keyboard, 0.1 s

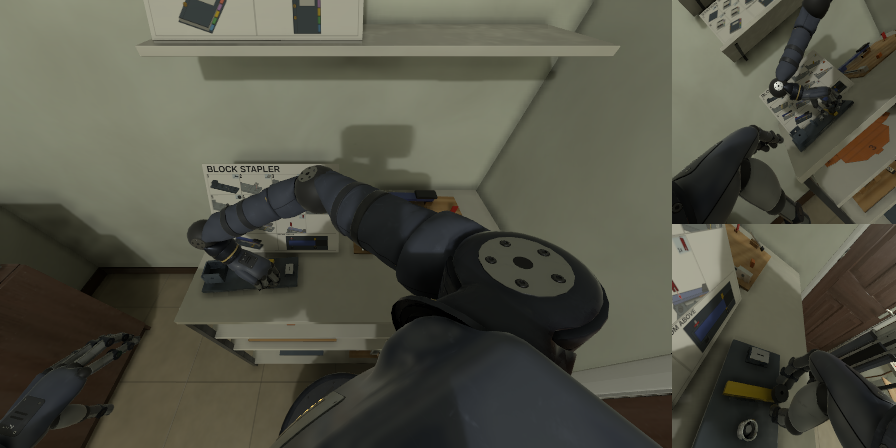R -210 620 314, 0 100 0, 96 0 -29, 29, tips 15 24 124, 24 69 125, 6 69 125, -10 40 66, -22 39 59. L -414 510 60, 7 91 42, -15 42 -89, 96, tips 15 12 123, 21 -106 124, 4 -106 125, -13 -107 122, -28 -104 102. Base. Head -41 49. Camera 1467, 0 76 65, 100 0 0

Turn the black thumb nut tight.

R> x8
